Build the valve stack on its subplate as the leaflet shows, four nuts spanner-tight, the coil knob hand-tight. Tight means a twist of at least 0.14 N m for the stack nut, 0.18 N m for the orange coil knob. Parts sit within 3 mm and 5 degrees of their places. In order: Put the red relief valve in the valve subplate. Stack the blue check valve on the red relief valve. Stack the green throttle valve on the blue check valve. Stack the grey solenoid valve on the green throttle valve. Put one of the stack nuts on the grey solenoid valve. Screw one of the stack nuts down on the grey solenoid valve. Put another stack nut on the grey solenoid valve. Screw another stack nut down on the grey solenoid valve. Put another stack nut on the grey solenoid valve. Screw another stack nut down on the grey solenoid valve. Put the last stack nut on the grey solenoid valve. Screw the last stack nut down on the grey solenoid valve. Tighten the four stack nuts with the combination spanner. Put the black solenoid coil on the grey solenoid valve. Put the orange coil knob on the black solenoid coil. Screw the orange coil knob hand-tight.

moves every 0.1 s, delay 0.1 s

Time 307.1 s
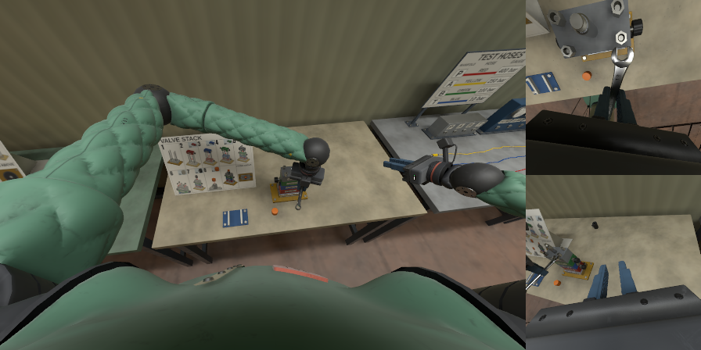C555 R613624349462557573589500546020e693549205 L540654339500600500596500472013e419578366 E501555

hold
L499499502
L499499504
L498498506
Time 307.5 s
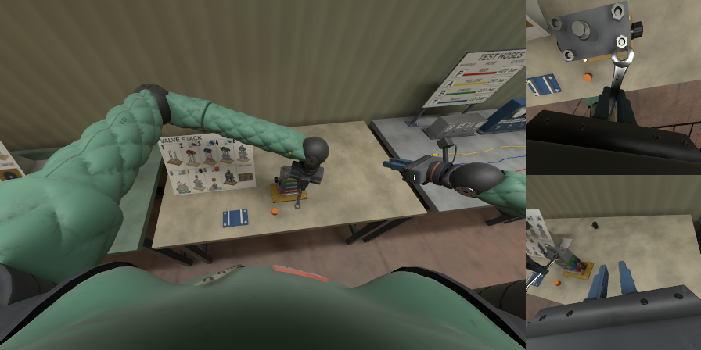C555 R613624349462557573589500546020e693549205 L540654340499600500596500471013e419578366 E501555

L498498507
L499498507
L499499507
L499499507501500499500
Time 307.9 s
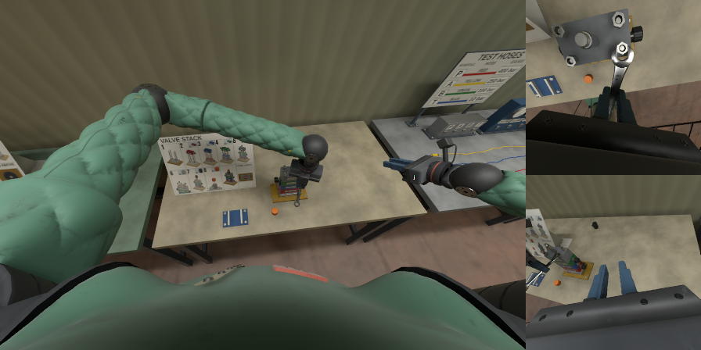C555 R614624349462557573589500546020e693549206 L540654342499600499596500471013e418578367 E501555

hold
L499499507
hold
hold
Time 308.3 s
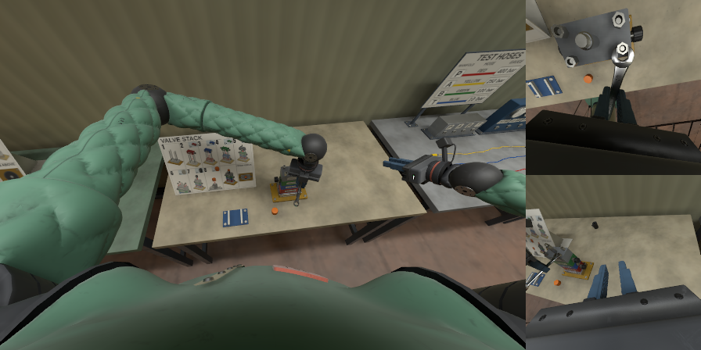C555 R614624350462557573589500546020e694549207 L540654343500600498596499470013e417578367 E501555

hold
L500498501
L500498495e508496502
L500498491502500500500e508497502
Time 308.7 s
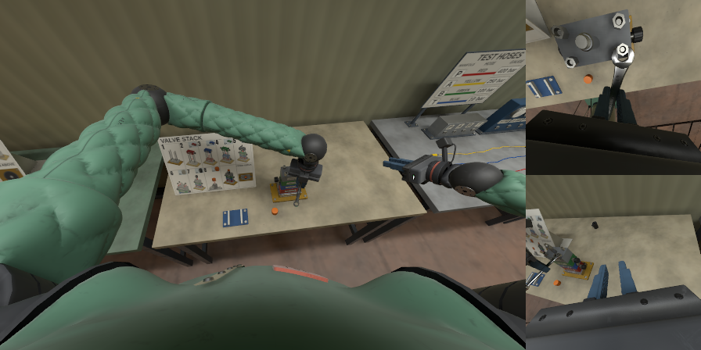C555 R614624349462557573589500546020e693549206 L540655342500600499596500471013e418578366 E501555

L500497488
L499497490
hold
hold
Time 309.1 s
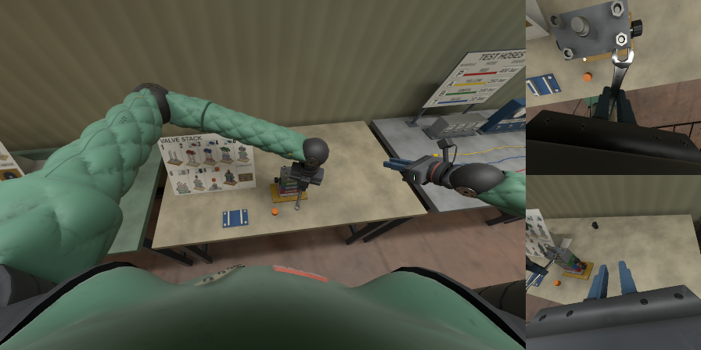C555 R613624348462557573589500546020e693549205 L540654338500600500596500471013e419577366 E501555

hold
hold
hold
hold
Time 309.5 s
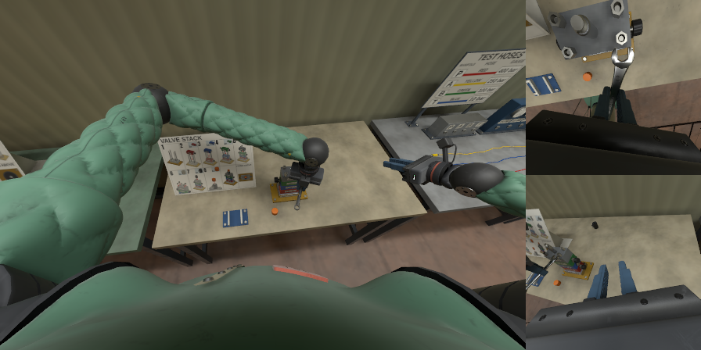C555 R614624349462557573589500546020e693549205 L540654339500600500596500471013e419577366 E501555

hold
hold
hold
L499499500
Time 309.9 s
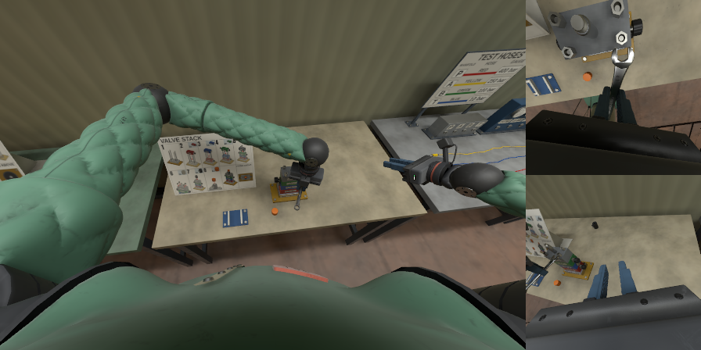C555 R613624349462557573589500546020e693549205 L540654339500600500596500471013e419577366 E501555

L498499502500501500500
L498499503
L498499504
L499499506
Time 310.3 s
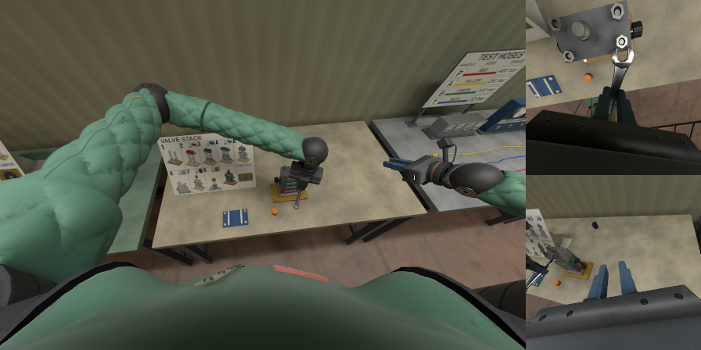C555 R613624349462557573589500546020e693549205 L540655340500600500595500470013e418577366 E501555

L499498508
L499498507
L499498505
L499499506
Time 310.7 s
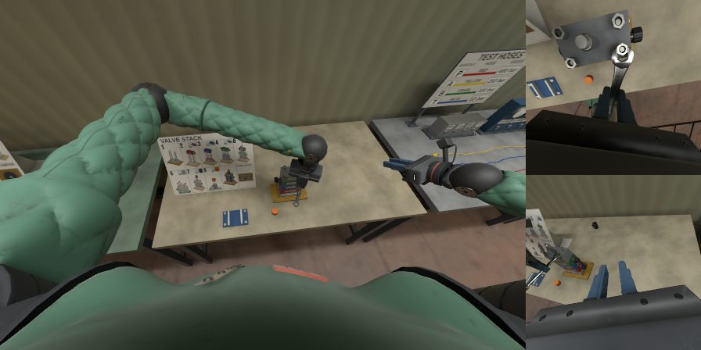C555 R614624349462557573589500546020e693549206 L540654342500600499595500470013e418577366 E501555

L499499506
hold
hold
L499499500
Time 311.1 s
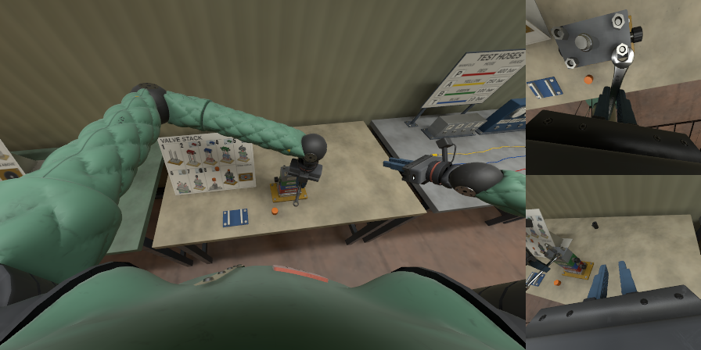C555 R614624350462557573589500546020e694549207 L540655343500600499595500469013e418577367 E501555

L499498495
L499498490
L499498487
L499497487
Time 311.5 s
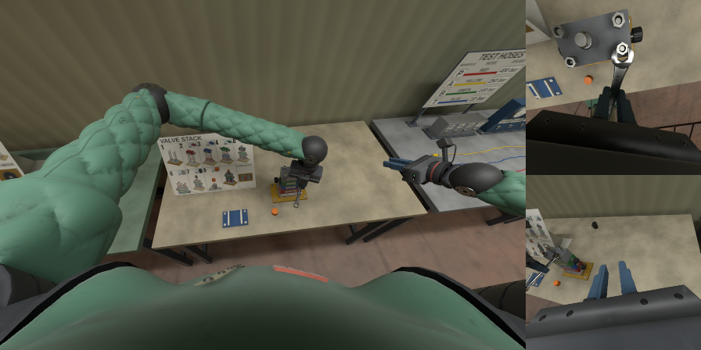C555 R613624349462557573589500547020e693549205 L540655340500600500595500470013e418577365 E501555

hold
L499498498
hold
hold
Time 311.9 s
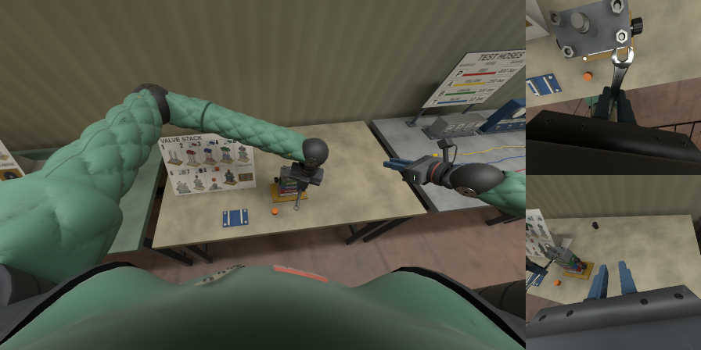C555 R614624349462557573589500546020e693549205 L540654339500600500595500470013e419578367 E501555

hold
hold
hold
hold
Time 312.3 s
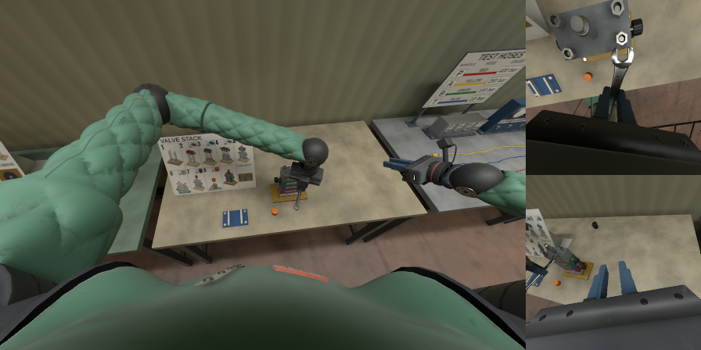C555 R613624349462557573589500546020e693549205 L540655339500600500595500470013e418578366 E501555

hold
L499499501
L499499502500501500500
L498499504
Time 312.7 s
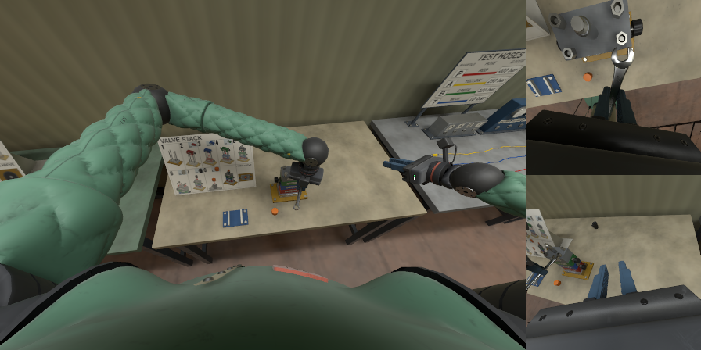C555 R614624349462557573589500546020e693549205 L540655339500600500595500469013e418578366 E501555

L498499505
L499498506
L499498506
L499498506
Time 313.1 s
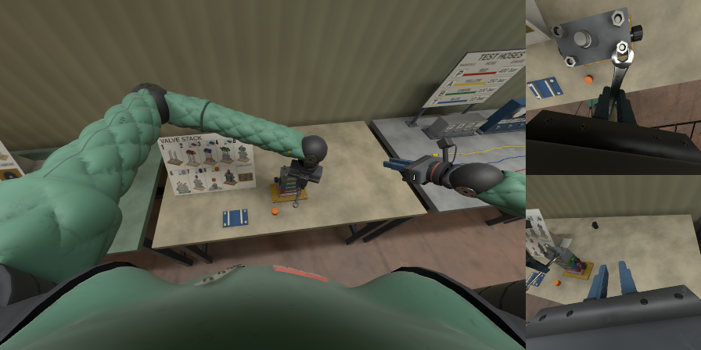C555 R613624349462557573589500546020e693549205 L540655342500600500595500469013e418577366 E501555

L499499506
L499499507
hold
hold
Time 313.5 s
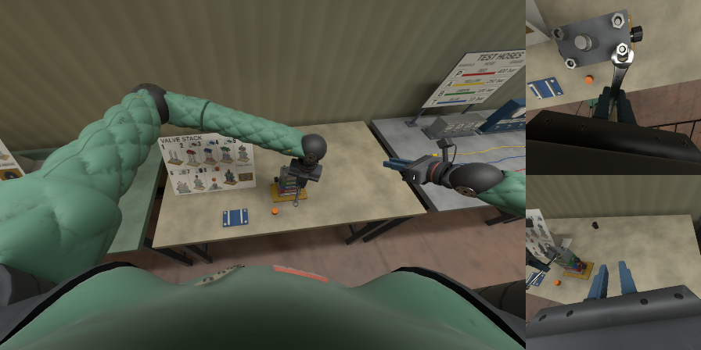C555 R614624349462557573589500546020e693549207 L539655343500600499595500469013e417578367 E501555

L499499501
L499498495
L499498491
L499498487
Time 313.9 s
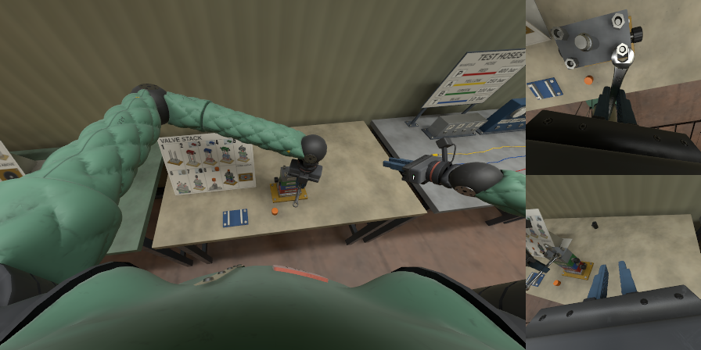C555 R614624349462557573589500546020e693549206 L539655342500600500595500469013e417578366 E501555

hold
L499497493
hold
hold
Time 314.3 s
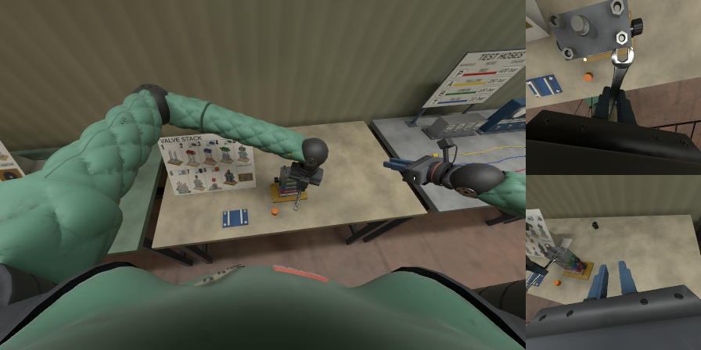C555 R613624348462557573589500546020e693549205 L540654339500600500595500469013e418578366 E501555

hold
hold
hold
hold
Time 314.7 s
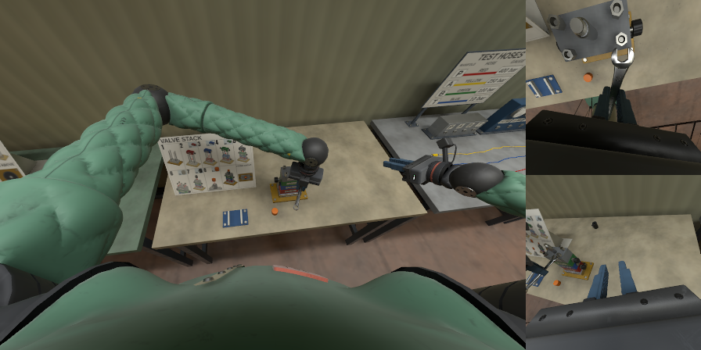C555 R613624349462557573589500546020e693549205 L540655339500600500595500469013e418578366 E501555

hold
hold
L498499500
L498499502
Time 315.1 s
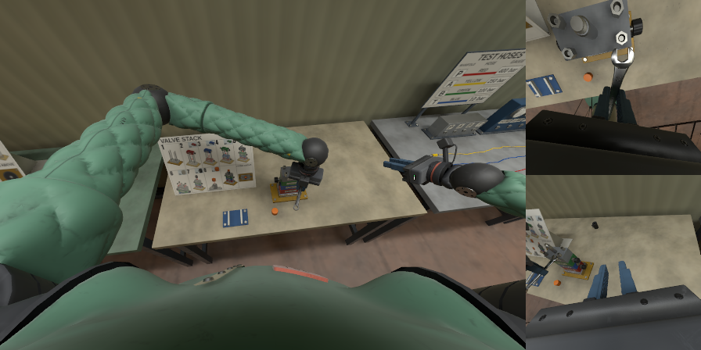C555 R614624349462557573589500546020e693549205 L540655339500600500595500469013e418578366 E501555

L498499503e503497501
L499498504
L499498506
L499498507
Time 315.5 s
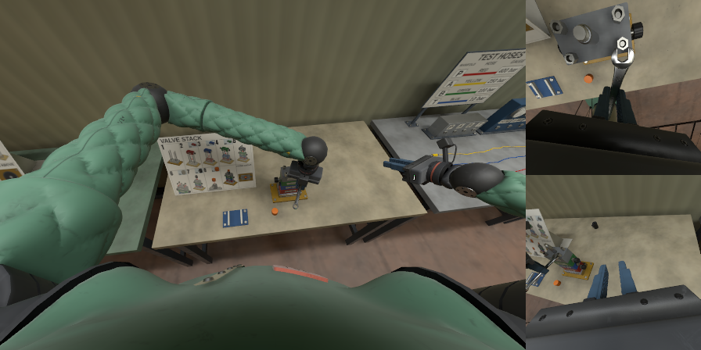C555 R614624349462557573589500546020e693549205 L539655341500600500595500469013e418577366 E501555

L498498507
L498498506
L499499506501500500500
L499499506
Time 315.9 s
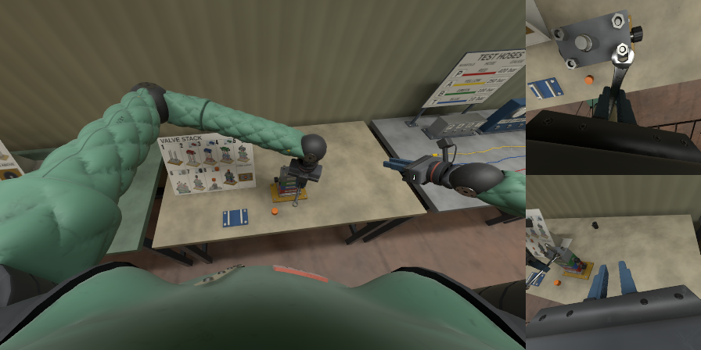C555 R613624349462557573589500546020e693549206 L539655343500600499595500468013e417577367 E501555

hold
hold
hold
hold
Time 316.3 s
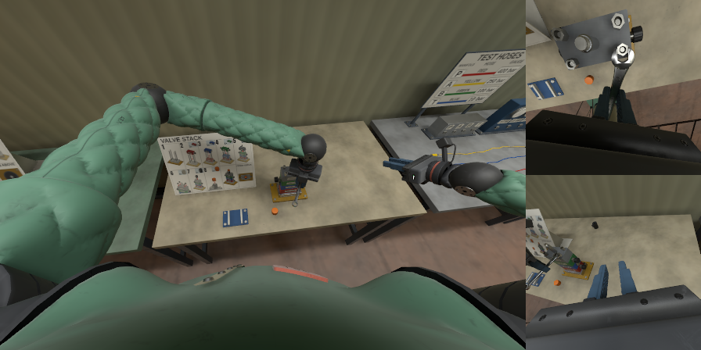C555 R614624350462557573589500546020e694549207 L539655343500600499595500468013e417577367 E501555

L499498500
L499498495
L499498490
L499497487
L499497489
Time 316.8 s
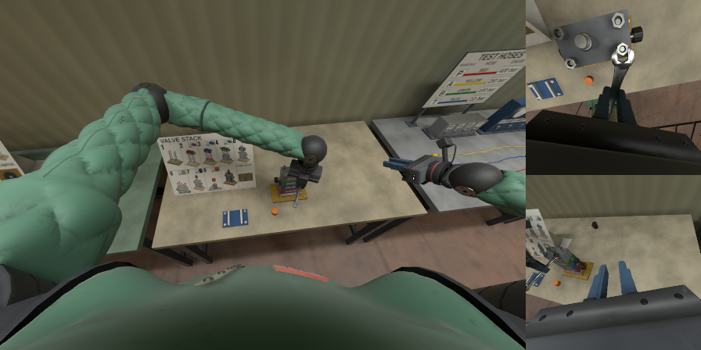C555 R613624349462557573589500546020e693549205 L539655341500600500595500469013e418577366 E501555

hold
hold
hold
hold
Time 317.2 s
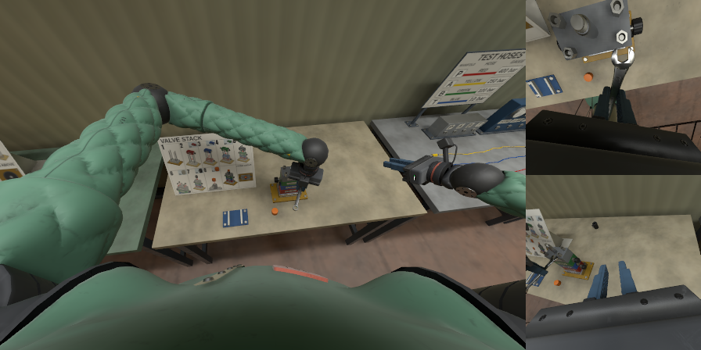C555 R614624349462557573589500546020e693549205 L539654339500600500595500468013e418578366 E501555

hold
hold
hold
hold
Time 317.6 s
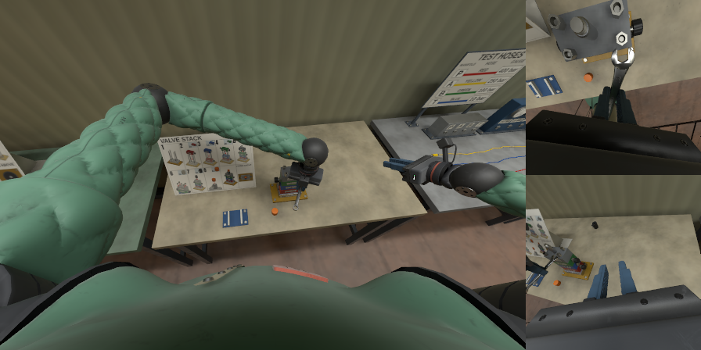C555 R613624349462557573589500546020e693549205 L539655339500600500595500469013e418578366 E501555

hold
L501501501500496500500
L502503502500493500500
L501502503500495500500
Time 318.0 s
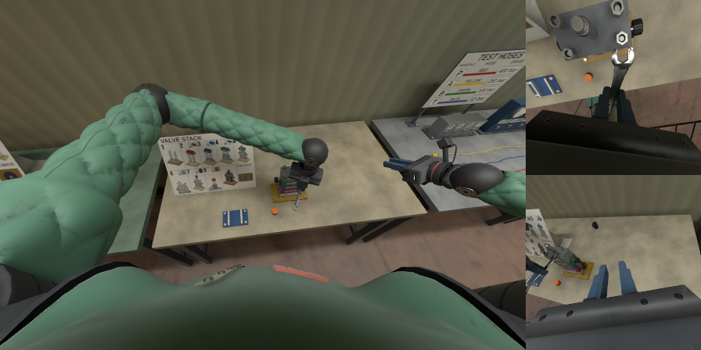C555 R614624349462557573589500546020e693549205 L540655339500600500596500471013e419578366 E501555

L500500504
L499499506
L498499508
L499498507
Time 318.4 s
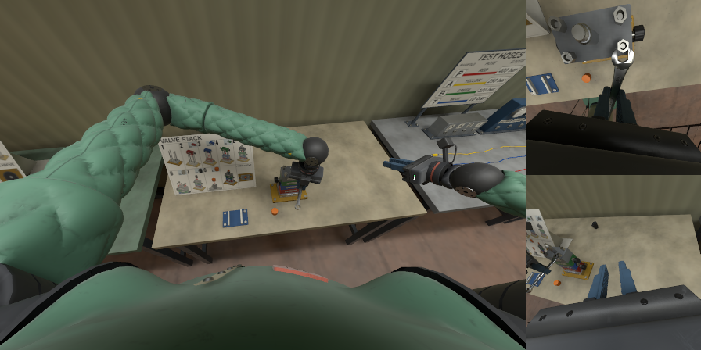C555 R613624349462557573589500546020e693549205 L540656341500600500597500475013e419579366 E501555

L499498505
L499498502
hold
hold
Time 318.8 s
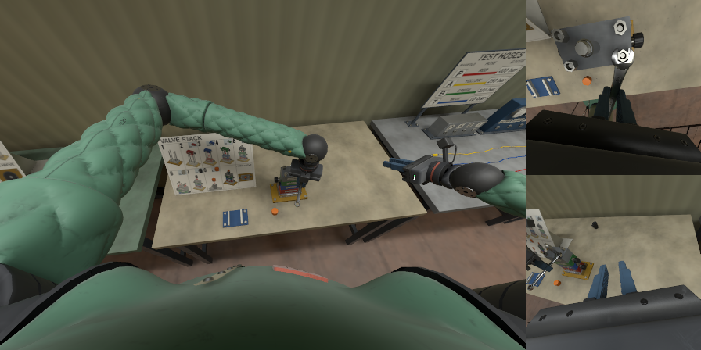C555 R613624349462557573589500547020e693549205 L540656344500600500597500475013e418579366 E501555

hold
L494499502501509499500
L489499504501519499500
L487498506500523500500e494486502
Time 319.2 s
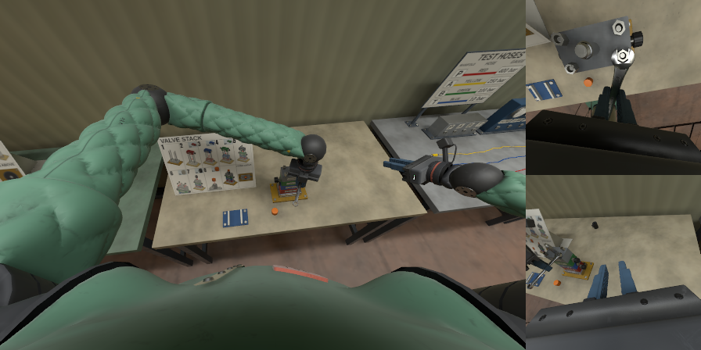C555 R613624349462557573589500546020e693549206 L539656344500600500594500466013e417578366 E501555

L487498507500523501500
L489498507501520500500
L491499506502515500500
L494499504501509500500
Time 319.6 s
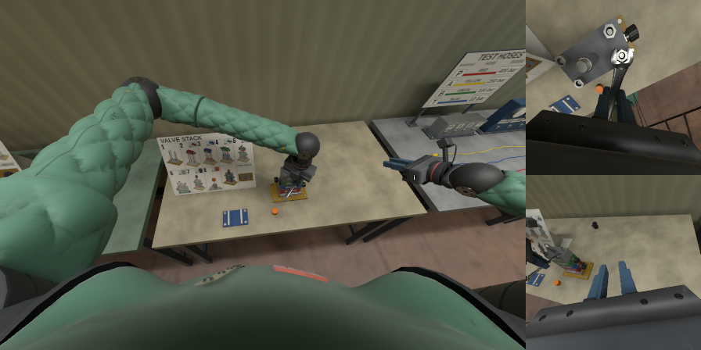C555 R614624349462557573589500546020e693549206 L535656346500600499580499439013e413573367 E501555

hold
hold
hold
L500499497501495500500
L500498493501491500500
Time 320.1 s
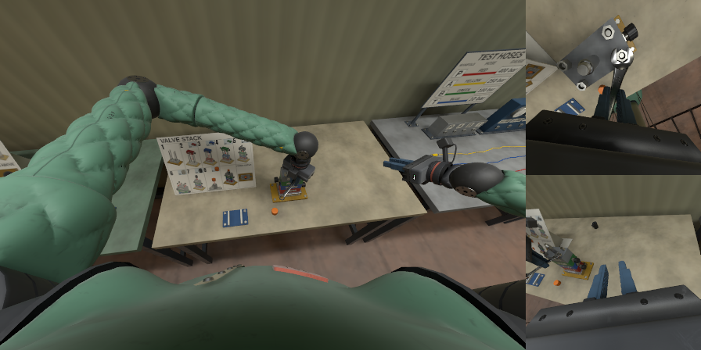C555 R613624349462557573589500546020e693549206 L534656347500600499577499436013e412573366 E501555

L498497487501492500500
L494493484
L492481486500500500500
L491467493500502500500
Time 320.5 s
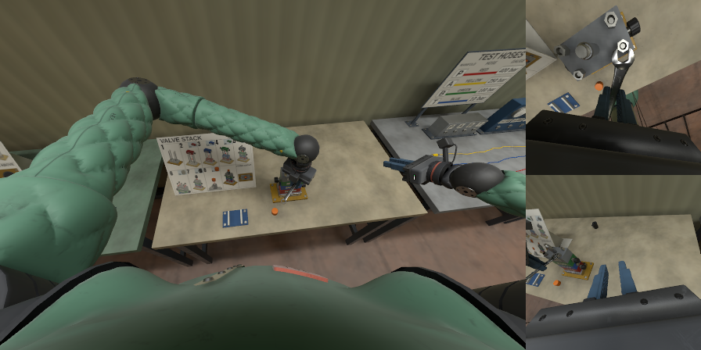C555 R613624349462557573589500546020e693549205 L534655342500600500582500443013e412573366 E501555

L489454498500505500500e492469503
L485447500500508501500
L475449502500513501500
L466461502499517500500
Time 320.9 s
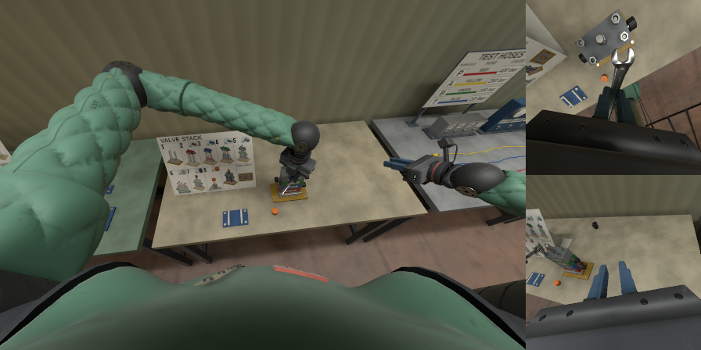C555 R614623349462557573589500547020e693549205 L529637341500600501578500437013e408561366 E501555

L460491504499519500500
L460522504500518500500
L470544503500514500500
L481549502500510500500e491523494
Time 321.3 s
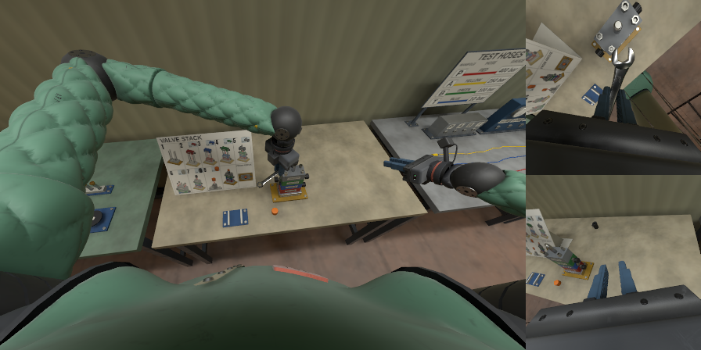C555 R614623349462557573589500547020e694549205 L513635343500600500557500418013e389560361 E501555

L490542501500506501500e497521497
L494531501500503500500e501518497
L498522500501502500500
L499515501
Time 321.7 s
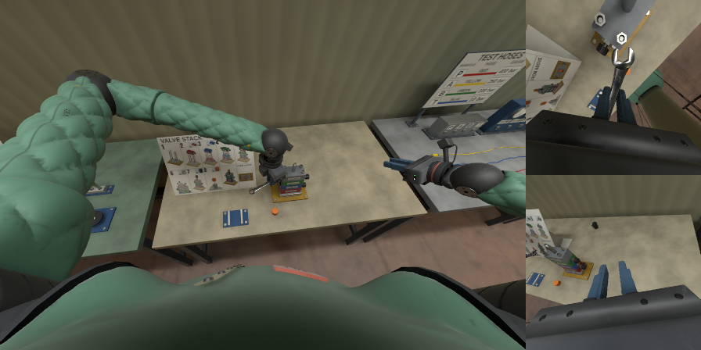C555 R614624349462557573589500546020e694549205 L509652344500600499551500414013e388566359 E501555

L500506500
hold
hold
hold
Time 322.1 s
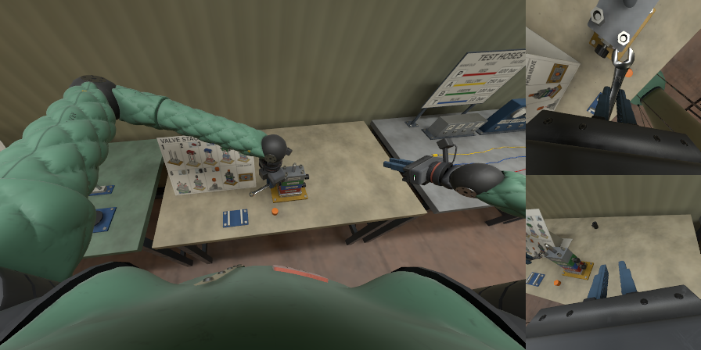C555 R614624349462557573589500546020e694549205 L510656344500600500550501413013e389569359 E501555

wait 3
L500499500
L502500502500499500500
L503500503
L504499503
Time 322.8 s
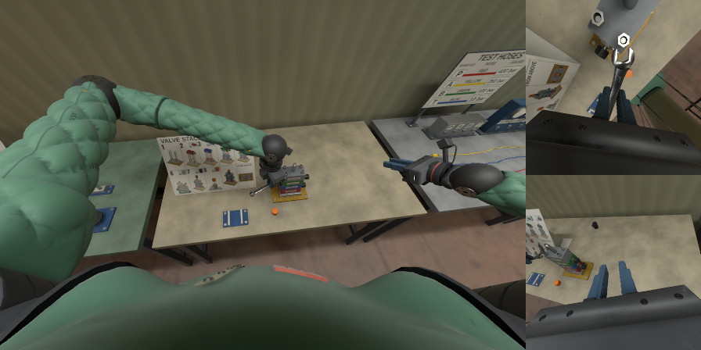C555 R614624349462557573589500546020e694549205 L510656345500600500550500414013e389569360 E501555

L504498505
L504498505
L504499504
L503499503
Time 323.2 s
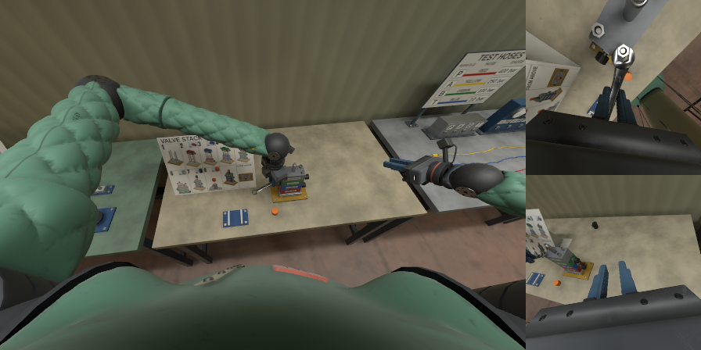C555 R614624349462557573589500546020e694549205 L512656347500600500550500413013e391569360 E501555

hold
L501498501
hold
hold
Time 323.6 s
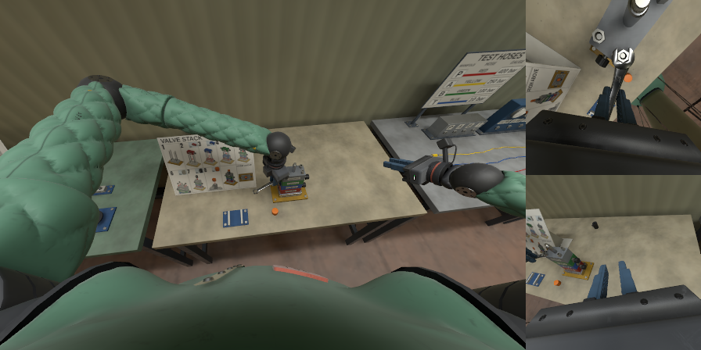C555 R614624349462557573589500546020e694549206 L513657348499600500550500413013e392569361 E501555

L498498505500509499500
R499499499 L496498510500519499500
L496498513501523499500e500488502
L497498513501523499500
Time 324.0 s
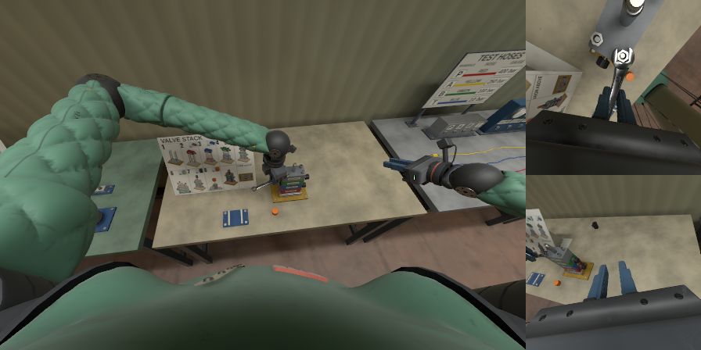C555 R614624349462557573589500546020e694549206 L512657350500600499538499408013e391568361 E501555

L498498512501520499500
L499498510501515500500
L500498506501509500500
hold
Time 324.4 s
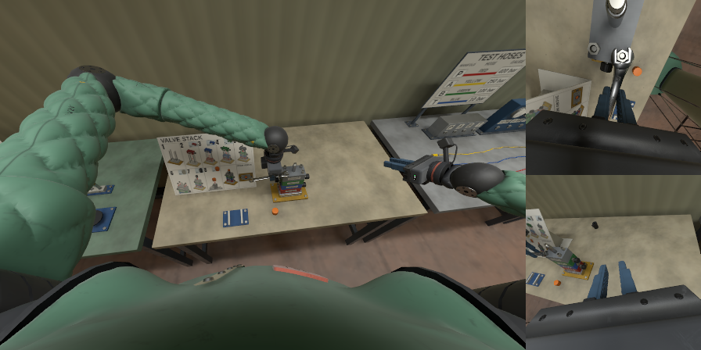C555 R614624349462557573589500546020e694549206 L511656354499600499508499400013e392563361 E501555

hold
L499498497501495499500
L495497493501490499500
L489495491501492499500
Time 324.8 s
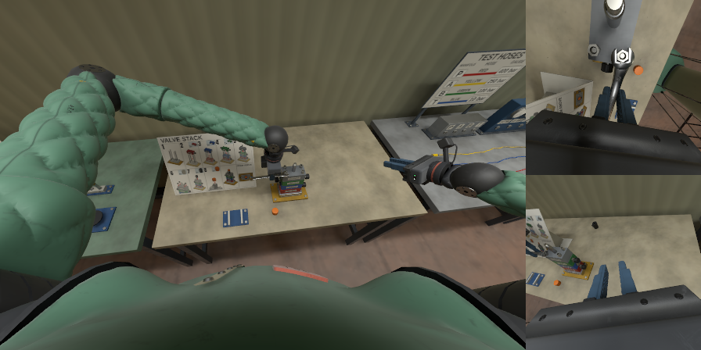C555 R614624349462557573589500546020e694549205 L511656354499600499510500400013e391563361 E501555

L484490493500498500500
L487479504500507500500
L492470517500516500500e495476500
L496478533500528500500e500476502
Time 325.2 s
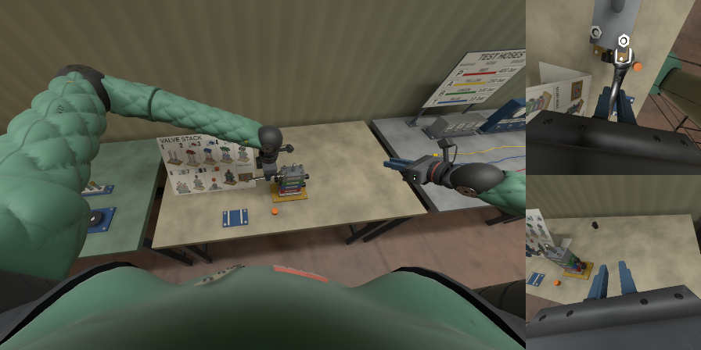C555 R614623349462557573589500547020e694549205 L506650354500600500509500400013e385558359 E501555

L497494543500536500500e506486503
L498511539500532500500e509497504
L499520526500522500500e511509504
L500520513501512500500e509513503
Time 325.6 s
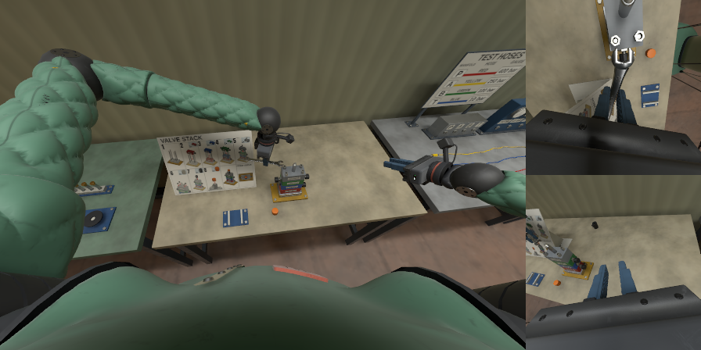C555 R614623349462557573589500546020e694549205 L506650370500600500466500406013e386555360 E501555

L501515503e508510503
L501508498
hold
hold
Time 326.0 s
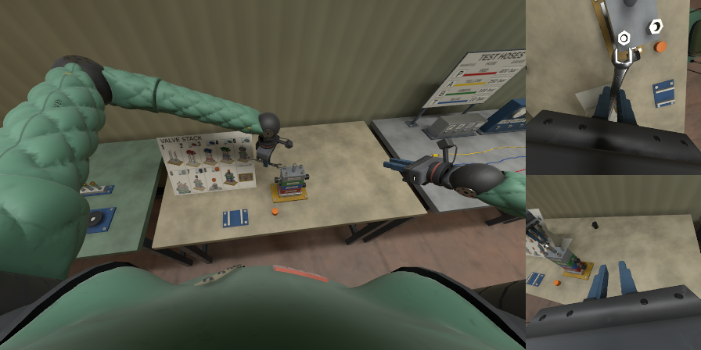C555 R614624348462557573589500546020e694549205 L506656372500600500459500409013e388558360 E501555

hold
hold
hold
hold
L500498499500501500500
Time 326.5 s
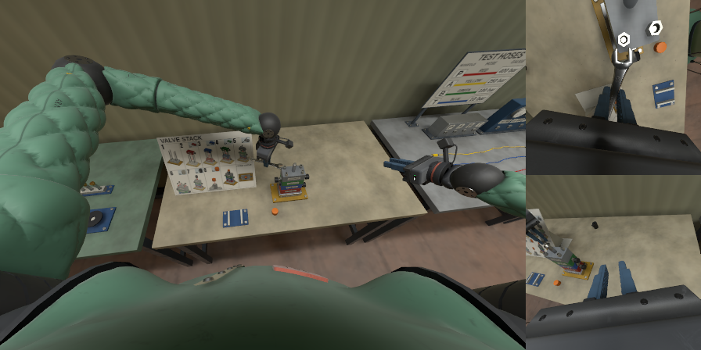C555 R614624349462557573589500546020e694549205 L506656372500600500459500409013e388558360 E501555

L502498499500502500500
hold
L501499499
L501499499
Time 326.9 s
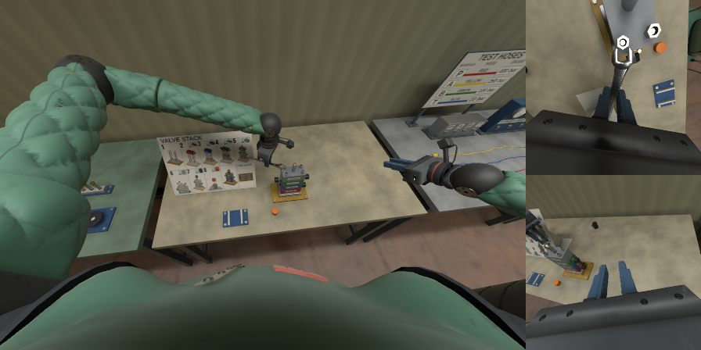C555 R614624349462557573589500546020e694549205 L507656372500600500458500409013e389558360 E501555

L504499499
L506498498
L507498498
L506499498
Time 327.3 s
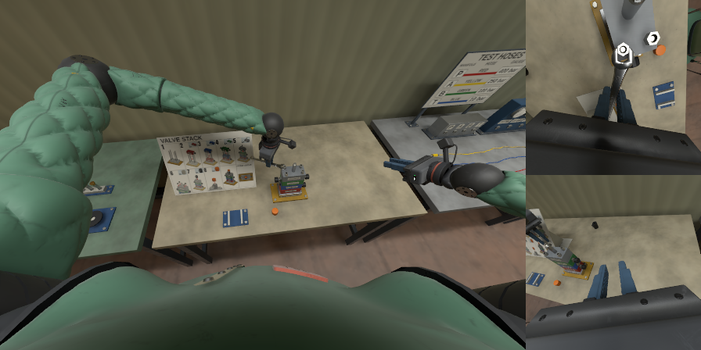C555 R614624349462557573589500546020e694549205 L509656371500600500458500409013e391558361 E501555

L505499498
hold
hold
hold
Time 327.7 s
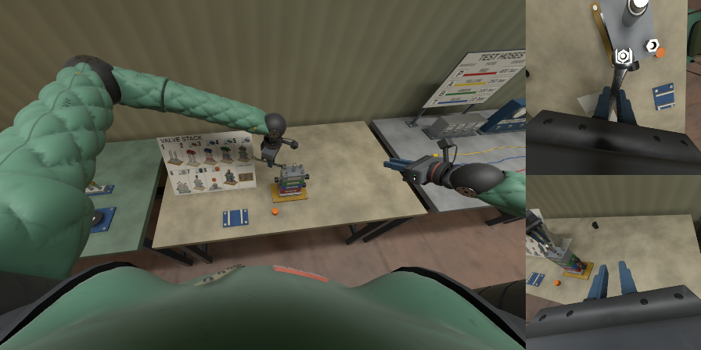C555 R614624349462557573589500546020e694549205 L511656371499600500458500409013e393558362 E501555

hold
L503498503500509499500
L506498507500519499500
L508498509500524499500
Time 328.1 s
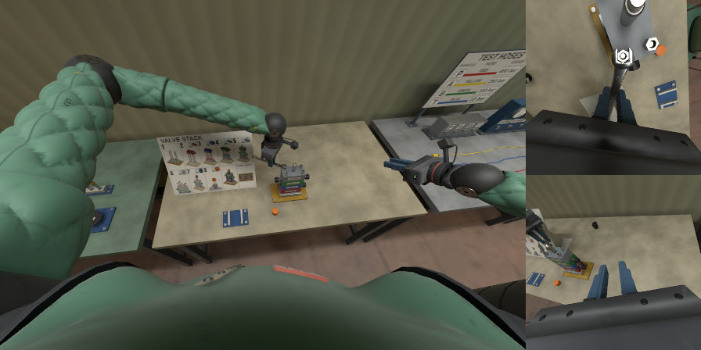C555 R614624349462557573589500546020e694549205 L512656372500600500449500414013e393558362 E501555

L509498509500523499500
L509498507500520499500
L507498505501516499500
L505498502501509499500
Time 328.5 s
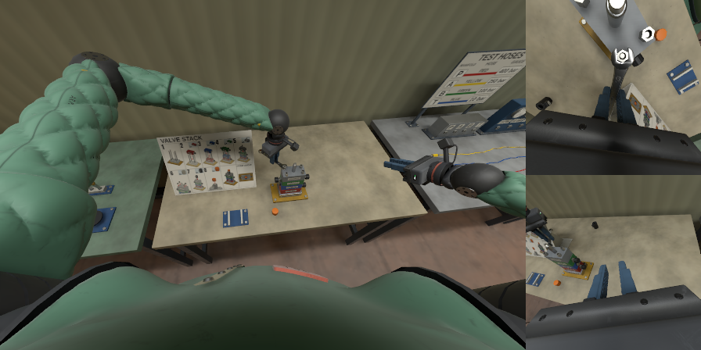C555 R614624348462557573589500546020e694549205 L515656376500600500426499433013e397557363 E501555

hold
hold
L497498498500495499500e500501500
L492497498500491499500
